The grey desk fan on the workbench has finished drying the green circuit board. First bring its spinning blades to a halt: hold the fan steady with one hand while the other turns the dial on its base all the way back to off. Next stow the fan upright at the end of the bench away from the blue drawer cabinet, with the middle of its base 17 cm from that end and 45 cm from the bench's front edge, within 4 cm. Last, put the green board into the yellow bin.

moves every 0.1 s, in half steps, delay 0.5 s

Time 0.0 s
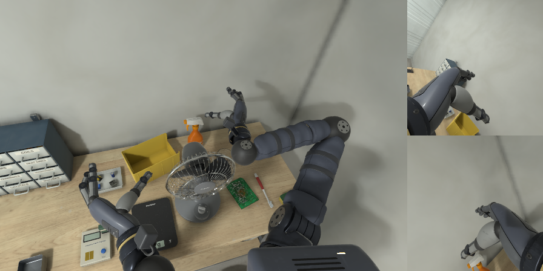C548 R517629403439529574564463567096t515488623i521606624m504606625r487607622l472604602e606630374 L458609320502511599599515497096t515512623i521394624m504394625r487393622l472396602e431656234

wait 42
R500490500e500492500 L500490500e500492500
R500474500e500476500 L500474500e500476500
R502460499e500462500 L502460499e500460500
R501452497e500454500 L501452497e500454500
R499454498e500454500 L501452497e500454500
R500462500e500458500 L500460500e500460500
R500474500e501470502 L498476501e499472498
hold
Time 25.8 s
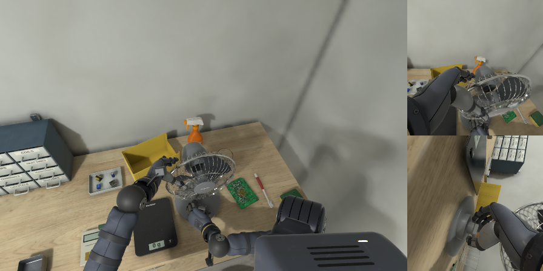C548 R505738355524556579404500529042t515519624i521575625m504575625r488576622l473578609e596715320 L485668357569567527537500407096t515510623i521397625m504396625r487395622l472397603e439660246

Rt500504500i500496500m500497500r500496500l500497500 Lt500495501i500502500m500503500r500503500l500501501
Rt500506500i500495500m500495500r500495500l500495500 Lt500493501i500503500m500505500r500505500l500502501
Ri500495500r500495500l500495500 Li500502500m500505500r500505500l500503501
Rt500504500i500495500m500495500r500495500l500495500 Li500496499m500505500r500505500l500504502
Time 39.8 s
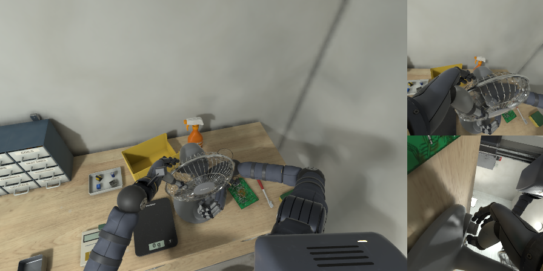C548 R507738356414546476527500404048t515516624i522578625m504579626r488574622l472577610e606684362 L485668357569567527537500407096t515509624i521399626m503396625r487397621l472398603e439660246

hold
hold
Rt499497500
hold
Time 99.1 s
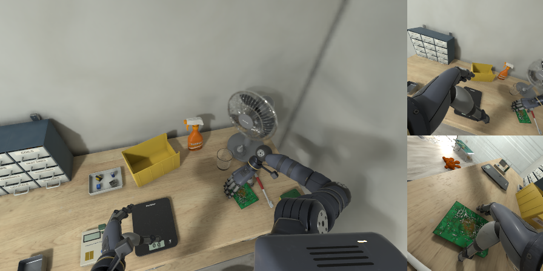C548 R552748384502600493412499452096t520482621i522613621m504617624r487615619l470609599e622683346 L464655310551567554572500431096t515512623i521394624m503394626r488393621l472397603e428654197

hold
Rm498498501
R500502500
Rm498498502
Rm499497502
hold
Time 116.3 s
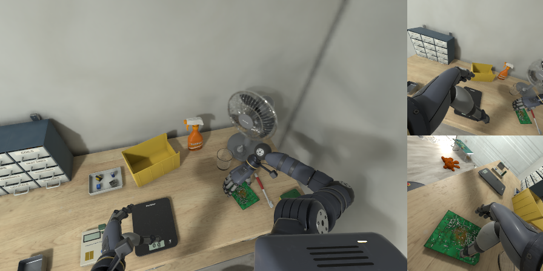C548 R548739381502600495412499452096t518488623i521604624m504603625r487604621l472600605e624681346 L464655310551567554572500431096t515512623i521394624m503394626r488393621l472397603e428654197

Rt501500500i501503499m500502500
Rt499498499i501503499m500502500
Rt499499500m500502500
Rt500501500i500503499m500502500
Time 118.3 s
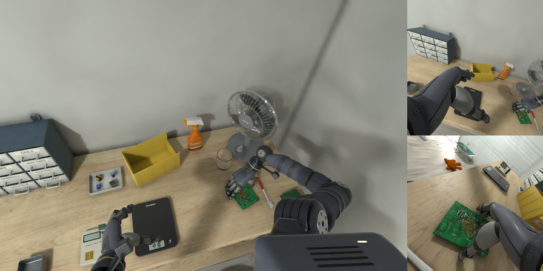C548 R553748383501600493413498450096t520483621i522613621m504613624r487607619l471605602e622683346 L464655310551567554572500431096t515512623i521394624m503394626r488393621l472397603e428654197

Rm500501500l500501499
Ri500502499m500501500l500501500
Rt500499500i500503499m500501500
Rm500501500
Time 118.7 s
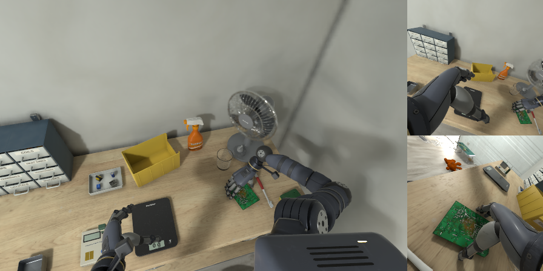C548 R553748383501600493413498450096t520484621i522610622m504614624r487607619l471605602e622683346 L464655309551567554572500431096t515512623i521394624m503394626r488393621l472397603e428654197

Rt500498499l500502499
Rt500498499l500502499
Rt500499500l500502499
Rt500501501
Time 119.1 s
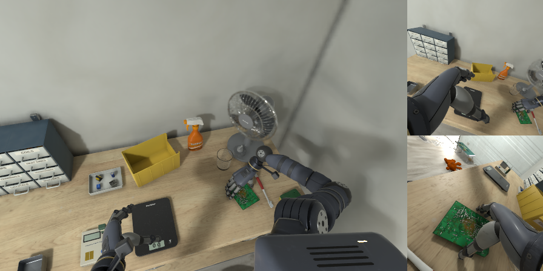C548 R553748383501600493413498450096t520485622i522613621m504616624r487607619l471604603e622683346 L464655310551567554572500431096t515512623i521394624m503394626r488393621l472397603e428654197

Rt500501501
Rt500499500
Rt500499500
Rt500499500
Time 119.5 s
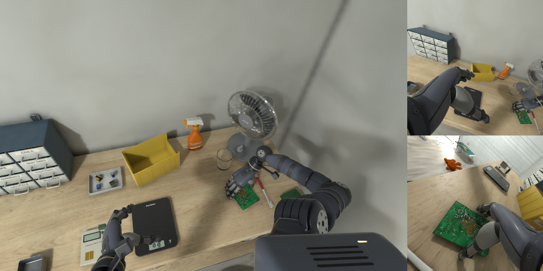C548 R553748383501600493413498450096t520483621i522613621m504617624r487607619l471606601e622683346 L464655310551567554572500431096t515512623i521394624m503394626r488393621l472397603e428654197

hold
Rt500499500
Rt500501500
Rt500501500
Rt500499500
Rt501499500
Rt500501501
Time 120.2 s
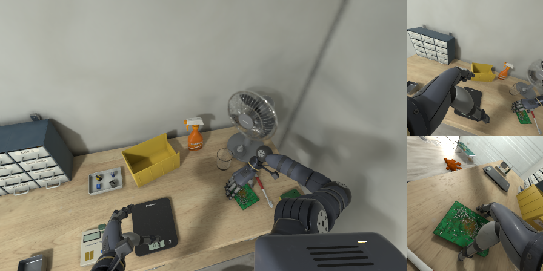C548 R553748383501600493413498450096t520483621i522613621m504617624r487607619l471606601e622683346 L464655310551567554572500431096t515512623i521394624m503394626r488393621l472397603e428654197

Rt499500500
Rt499500500
Rt495509502i499488504m500485501r500491502l501495503
Rt495509503
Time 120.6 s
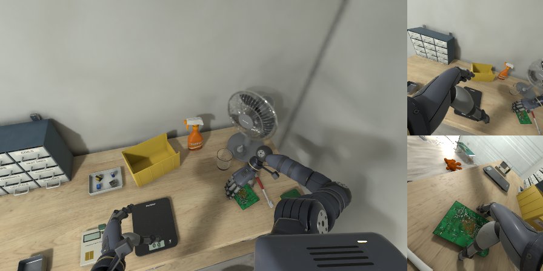C548 R553748383501600493413498450096t520483621i522613621m504617624r487607619l471606601e622683346 L464655310551567554572500431096t515512623i521394624m503394626r488393621l472397603e428654197

Rt496508502
Ri500502499m500494500r500498501l500496502
Rt500508502i500503499m500499500l500496502
Rt501510503i500502500
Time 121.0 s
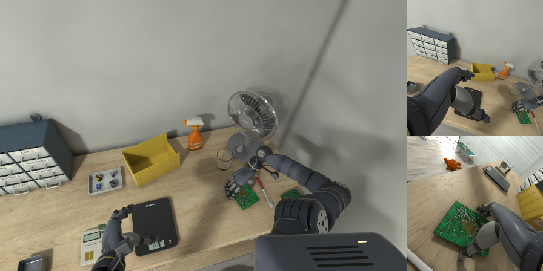C548 R553748383501600493413498450096t519485622i522610623m504613624r487605620l471605602e622683346 L464655310551567554572500431096t515512623i521394624m503394626r488393621l472397603e428654197

hold
Ri500499501m500499501
Rt499507502r501498500
hold
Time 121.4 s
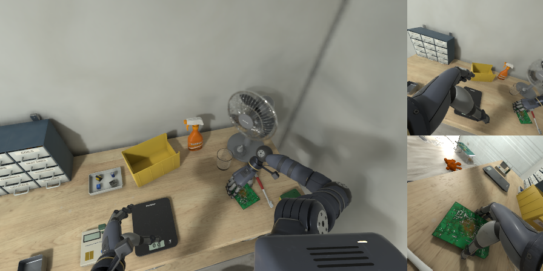C548 R553747383501600493413498450096t515488623i521601626m504601625r487601621l472599605e622683346 L464655309551567554572500431096t515512623i521394624m503394626r488393621l472397603e428654197

hold
hold
hold
hold
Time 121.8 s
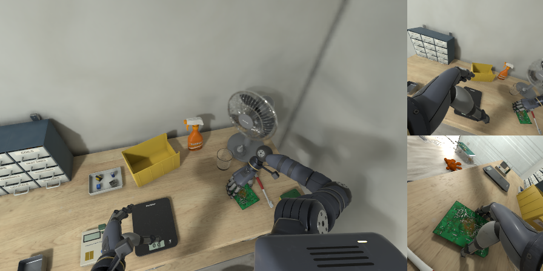C548 R553747383502600493413498450096t516490624i521602625m504603625r487602621l472598606e622683346 L464655309551567554572500431096t515512623i521394624m503394626r488393621l472397603e428654197

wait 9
Rt498506502r500497501
hold
hold
hold
Rr500499500
hold
hold
hold
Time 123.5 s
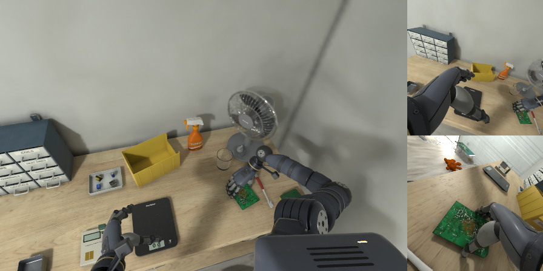C548 R553747383502600493413498450096t516489623i521602625m504602626r487601621l472598606e623683346 L464655309551567554572500431096t515512623i521394624m503394626r488393621l472397603e428654197

hold
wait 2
R500502500500498500500
hold
hold
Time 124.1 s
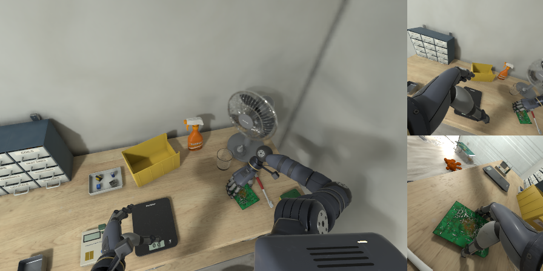C548 R553747383501600493413498450096t515490624i521602625m504602626r487602621l472598606e623683346 L464655309551567554572500431096t515512623i521394624m503394626r488393621l472397603e428654197

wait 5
R500496500
R499488498
R497476495
R491464491t501506502r500497501
R465456484504500500500
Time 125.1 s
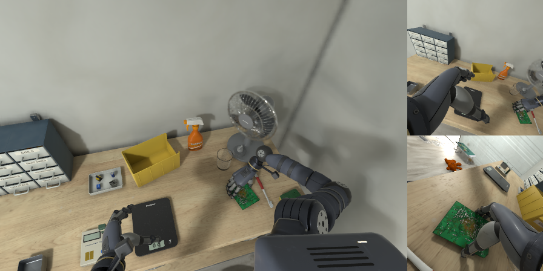C548 R553748383501600493414498450096t515490624i521602625m504602626r487602621l472598606e622683346 L464655309551567554572500431096t515512623i521394624m503394626r488393621l472397603e428654197

R435454479507500501500
R417456482508498503500
R410456490511498503500r500499500
R410456499511500503500
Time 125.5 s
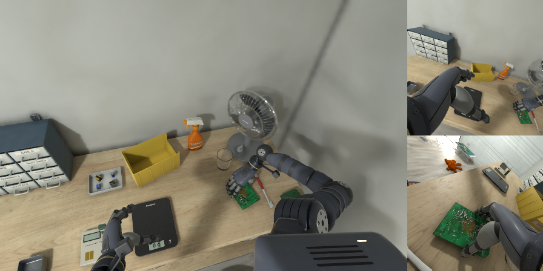C548 R552743382502600493414498450096t515490624i521602626m504602626r487602621l472598606e624681346 L464655310551567554572500431096t515512623i521394624m503394626r488393621l472397603e428654197

R411454505511500503500
R412454512511498503500
R413456518512498505500e444484558
R413458522510500506500
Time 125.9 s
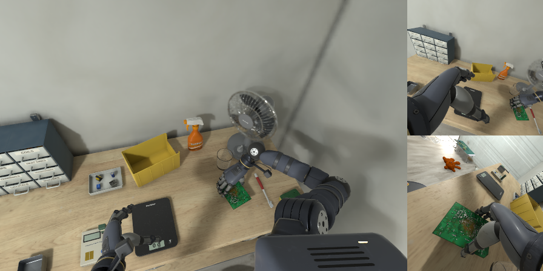C548 R535733379501600500414500449096t516490624i521601626m504602626r487601622l472598606e620680352 L464655309551567554572500431096t515512623i521394624m503394626r488393621l472397603e428654197

R414458526510500506500
R415458532513500507500t498506501
R417458536513500507500e426512531
R416460538511498508500
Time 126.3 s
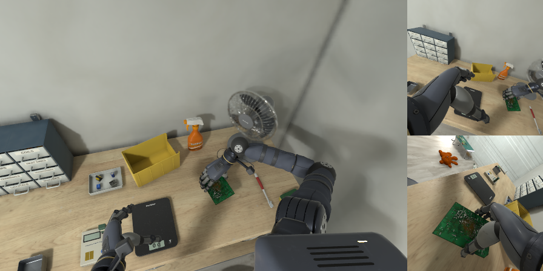C548 R518725381499600507415503448096t516490624i521601626m504602626r487602621l472598606e612676363 L464655310551567554572500431096t515512623i521394624m503394626r488393621l472397603e428654197

R416462538511498508500
R416462543512498510500
R417464545514498509500
R420466545514500509500
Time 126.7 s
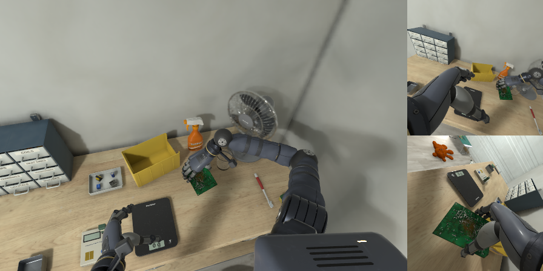C548 R497714389495598517414504448096t515490624i521601626m504602626r487602621l472598606e594674375 L464655310551567554572500431096t515512623i521394624m503394626r488393621l472397603e428654197

R421468547514500509500
R419472548514498511500t501506502
R417478549513498512500
R420484550514498513500
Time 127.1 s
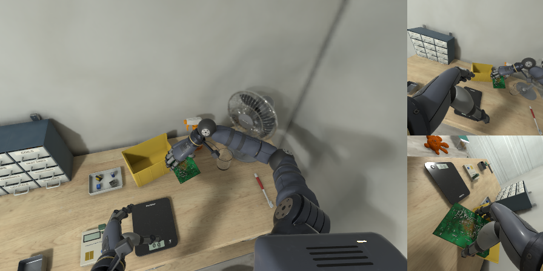C548 R479707399489596525415504447096t515490623i521601626m504602626r487602621l472598606e575678379 L464655310551567554572500431096t515512623i521394624m503394626r488393621l472397603e428654197

R425490547515496512500
R438498536513496512500
R455504525510498511500
R472506516506500508500
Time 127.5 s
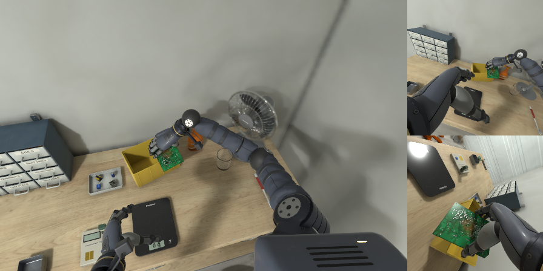C548 R461700410482593533415503447096t516490624i521601626m504602626r487602621l472598606e557678379 L464655310551567554572500431096t515512623i521394624m503394626r488393621l472397603e428654197

R486504507505500504500
R495502503t498506501
hold
hold
